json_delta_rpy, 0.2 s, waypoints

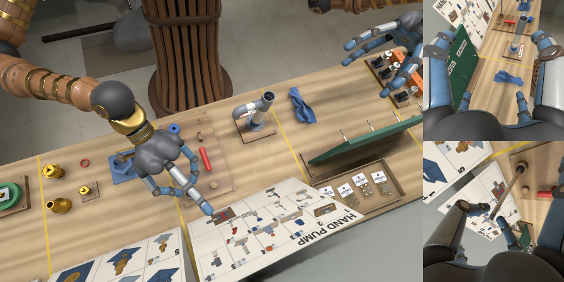R 768 -31 208, 56 42 -72, -60 80 0, 27, tips 0 -24 179, 146 0 157, 0 23 179, -144 0 159. L 501 540 280, 44 -68 -59, -43 -73 53, 195, tips 0 110 179, 110 0 179, 0 -110 179, -110 0 179. Camera 855 15 816, -32 6 -95, 11 99 3

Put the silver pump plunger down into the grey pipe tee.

{"right": {"grip": 0.10, "thumb": {"thumb_x": 0.0, "thumb_y": 4.6, "thumb_z": 0.0}, "index": {"index_x": 0.3, "index_y": 0.0, "index_z": -0.2}, "middle": {"middle_x": 0.0, "middle_y": -4.1, "middle_z": 0.0}, "ring": {"ring_x": -2.6, "ring_y": 0.0, "ring_z": -1.9}}, "left": {"position": {"x": 0.1, "y": 0.0, "z": 0.0}}}
